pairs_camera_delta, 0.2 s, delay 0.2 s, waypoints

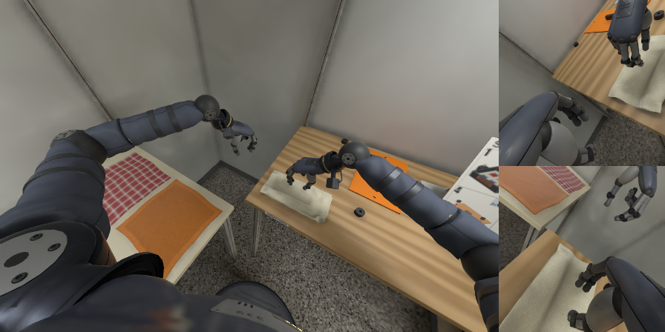R 183 67 622, 0 66 75, -84 -41 36, 36, tips 15 21 124, 24 72 125, 6 73 125, -10 40 66, -21 39 60. L -20 -61 639, 0 66 75, -88 36 -31, 36, tips 15 -21 124, 24 -72 126, 6 -73 125, -10 -40 66, -21 -39 59. Base. Head 20 49. Camera 573, 0 -66 -75

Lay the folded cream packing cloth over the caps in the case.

R: position x=-1 y=+37 z=+34 rotation rx=+0.0 ry=+0.1 rz=+0.0 grip=-1 thumb thumb_x=+0 thumb_y=+0 thumb_z=+0 index index_x=+0 index_y=+0 index_z=+0 middle middle_x=+0 middle_y=+0 middle_z=+0 ring ring_x=+0 ring_y=+0 ring_z=-1 little little_x=+0 little_y=+0 little_z=+0 | L: position x=+0 y=+0 z=+0 grip=-1 thumb thumb_x=+0 thumb_y=+0 thumb_z=+0 index index_x=+0 index_y=+0 index_z=+0 middle middle_x=+0 middle_y=+1 middle_z=+0 ring ring_x=+0 ring_y=+0 ring_z=+0 little little_x=+0 little_y=+0 little_z=+0 | base forward=-1 left=+0 turn_left=+0.0 | head pan=-0.2 tilt=+0.0
